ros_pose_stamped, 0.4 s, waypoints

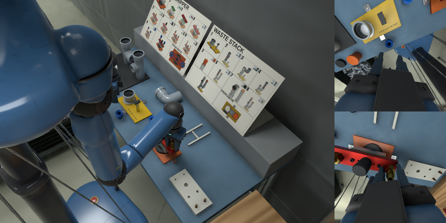R 397 -176 112, 0 0 -100, 26 -96 0, 34. L 368 173 161, 0 0 -100, -71 -71 0, 39. Base. Camera -120 -689 1204, 44 47 -77, 72 -69 0
right_pose: {position: {x: 0.3971, y: -0.1764, z: 0.1119}, orientation: {x: -0.991, y: -0.133, z: 0.001, w: 0.000}}
right_gripper: {position: 0.0340}
left_pose: {position: {x: 0.3677, y: 0.1728, z: 0.1608}, orientation: {x: 0.924, y: -0.382, z: 0.001, w: 0.001}}
left_gripper: {position: 0.0387}
base: {forward: 0.0000, left: 0.0000, turn_left: 0.000}

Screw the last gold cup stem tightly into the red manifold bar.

right_pose: {position: {x: 0.3969, y: -0.1772, z: 0.1118}, orientation: {x: -0.819, y: -0.574, z: 0.001, w: 0.000}}
base: {forward: 0.0003, left: -0.0002, turn_left: 0.000}
